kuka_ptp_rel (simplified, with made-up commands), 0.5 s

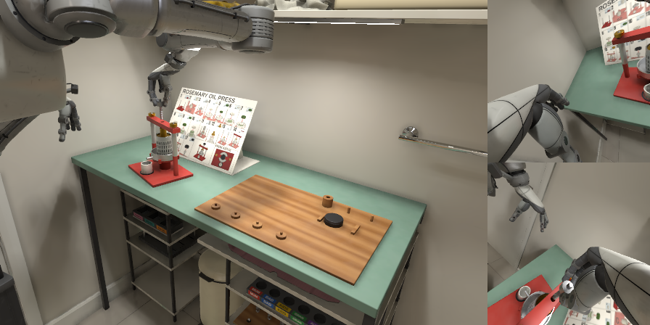R joints 75 41 -76 105 90 -48 -12, 592 32 1118, -1 1 -100, 4 100 1, 19, tips 16 33 134, 25 68 135, 6 68 135, -11 46 61. L joints -7 14 -36 144 -30 -114 55, 370 237 1032, 0 0 -100, -82 -57 0, 104, tips 9 10 133, 25 -112 135, 6 -113 135, -11 -113 131. Torso joints 906. Base. Camera -316 -718 1370, 84 38 -38, 43 -90 3

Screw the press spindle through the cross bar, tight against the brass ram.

R: PTP_REL {A1 -0.23, A2 -0.06, A3 -0.24, A4 -0.07, A5 -0.62, A6 0.15, A7 0.05}
R: GRIP(4.1)
R: SET_thumb({thumb_x -1.0, thumb_y 0.0, thumb_z 0.0})
L: PTP_REL {A1 0.05, A2 -0.02, A3 0.00, A4 -0.04, A5 0.00, A6 -0.03, A7 -0.01}
